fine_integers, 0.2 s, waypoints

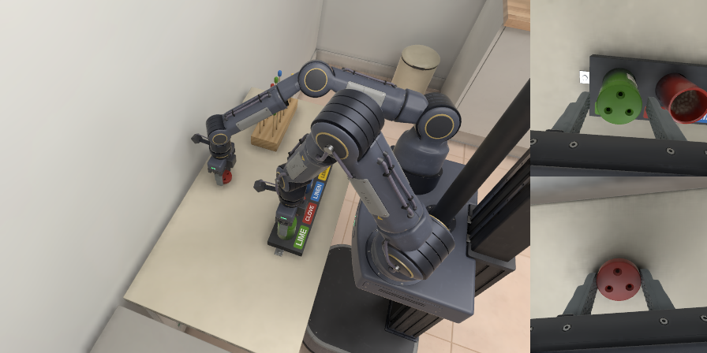R 628 -22 19, 0 0 -100, 0 -100 0, 53. L 359 110 94, 0 0 -100, 0 -100 0, 70. Base. Camera 252 635 1023, 19 -56 -80, -94 -35 2
62780,-2154,1927,-31408,-7,-14,5302,35935,10962,9406,31412,46,-11,7002,0,0,0

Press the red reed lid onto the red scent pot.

62668,-2143,1935,-31412,-5,-7,1302,35904,10927,9445,31424,39,5,7002,-19,-10,0
